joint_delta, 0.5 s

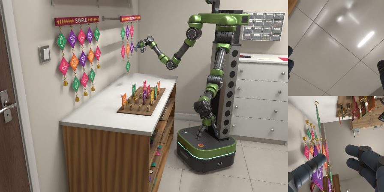R joints 53 28 108 65 -87 -140, 541 -453 1060, 49 82 -29, -85 53 6, 30, tips 0 -24 145, 12 23 146, -12 23 146. L joints 41 32 52 -27 -114 -45, 442 593 634, 0 0 -100, -100 0 0, 126, tips 0 75 145, 12 -74 147, -12 -74 147. Torso joints 486. Base. Camera 1390 1824 1423, -35 -88 -32, -93 37 1

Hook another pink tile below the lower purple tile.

R375378705328470541501t500499500i500501500m500501500 L500501498500501501500 B500500500
